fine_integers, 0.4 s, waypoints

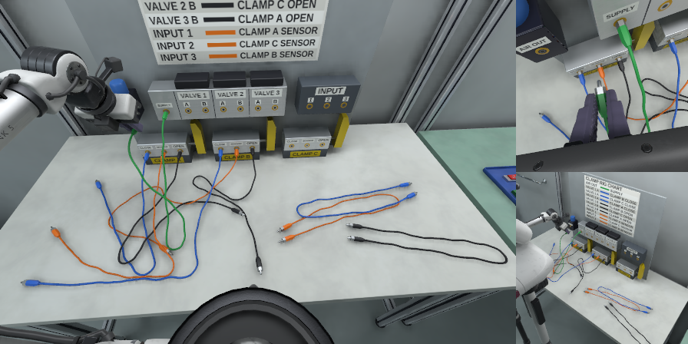R 750 275 238, 49 -7 -87, -12 -99 1, 13. Base. Head -4 48. Camera 248 -6 599, 67 -5 -74, -7 -100 0
74987,27506,23753,29945,-1755,7994,1251,0,0,0,-699,8377

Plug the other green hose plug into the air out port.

79662,33699,22848,30348,53,8072,50,12,3,0,-705,8371
